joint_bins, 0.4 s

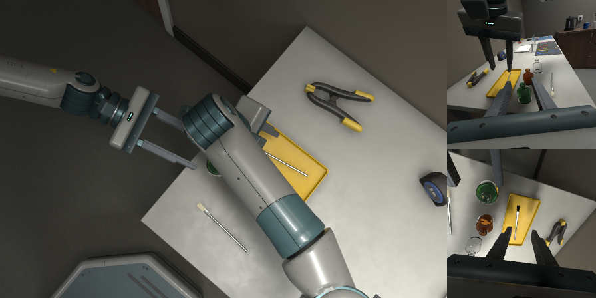R joints 88 3 -91 79 -113 102 -22, 686 20 99, 28 -29 -91, 96 16 25, 50. L joints 89 56 -122 109 26 22 -135, 587 118 95, 25 -93 -26, -97 -26 0, 50. Torso joints 647. Camera 501 -19 1005, 14 11 -99, 64 -77 0

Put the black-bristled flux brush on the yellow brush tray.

142 127 115 128 145 120 132 99 148 139 117 133 114 135 148 100 129
